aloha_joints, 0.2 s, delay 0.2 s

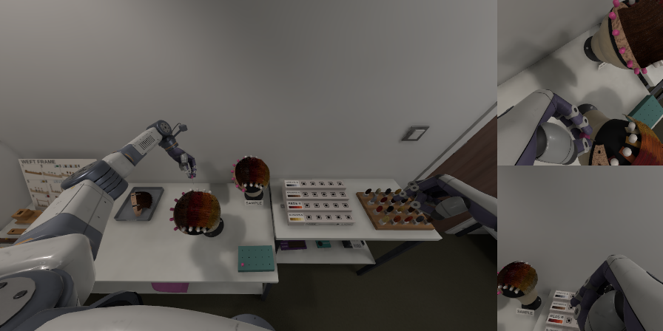R joints 76 102 -80 131 105 -23 24, 440 -284 522, 18 62 -76, 96 5 27, 0, tips 21 44 81, 18 48 125, 6 44 75, -10 40 66, -22 39 59. L joints 62 44 -57 41 96 -95 4, 557 384 314, -68 -48 -56, -69 18 70, 2, tips 15 -38 125, 25 -54 126, 6 -56 126, -11 -43 55, -22 -42 51. Torso joints 892. Base. Head 13 44. Camera 130 19 857, 70 17 -70, 23 -97 0
[1.088, 0.771, -0.999, 0.719, 1.672, -1.657, 0.074, 0.02, 0.015, -0.038, 0.125, 0.025, -0.054, 0.126, 0.006, -0.056, 0.126, -0.011, -0.043, 0.055, -0.022, -0.042, 0.051, 1.327, 1.786, -1.392, 2.294, 1.838, -0.401, 0.426, 0.00, 0.021, 0.044, 0.081, 0.018, 0.048, 0.125, 0.006, 0.044, 0.075, -0.010, 0.040, 0.066, -0.022, 0.039, 0.059, 0.892, 0.000, 0.000, 0.000, 0.233, 0.769]

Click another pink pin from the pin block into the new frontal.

[1.043, 0.822, -1.045, 0.788, 1.734, -1.625, 0.113, 0.00, 0.016, -0.051, 0.121, 0.023, -0.048, 0.123, 0.006, -0.049, 0.122, -0.011, -0.044, 0.055, -0.021, -0.042, 0.051, 1.328, 1.784, -1.392, 2.292, 1.841, -0.402, 0.424, 0.00, 0.021, 0.044, 0.081, 0.017, 0.048, 0.125, 0.006, 0.043, 0.075, -0.010, 0.040, 0.066, -0.022, 0.039, 0.059, 0.891, 0.000, 0.000, 0.000, 0.233, 0.769]
